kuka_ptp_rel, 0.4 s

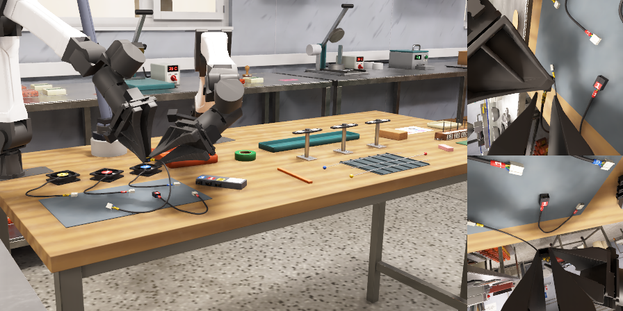R joints 27 -2 123 14 99 18, 420 -133 90, 70 17 -70, -14 99 10, 12. L joints 32 50 61 29 41 44, 447 -120 90, -5 -86 -51, 9 50 -86, 20. Camera 1400 -715 369, -74 63 -24, 64 76 1

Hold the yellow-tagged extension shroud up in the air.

R: GRIP(2.0)
L: PTP_REL {A1 0.21, A2 0.36, A3 -0.31, A4 -0.45, A5 0.03, A6 0.43}
L: GRIP(9.1)
